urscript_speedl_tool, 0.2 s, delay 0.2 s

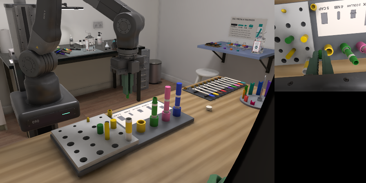R -31 292 708, -1 100 0, 79 1 62, 7. Camera 464, 0 39 92, 100 -1 0

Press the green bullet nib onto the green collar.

speedl(in_tool([-0.080, 0.163, -0.021, 0.01, 0.01, 0.00]), a=5)
rq_move(255)
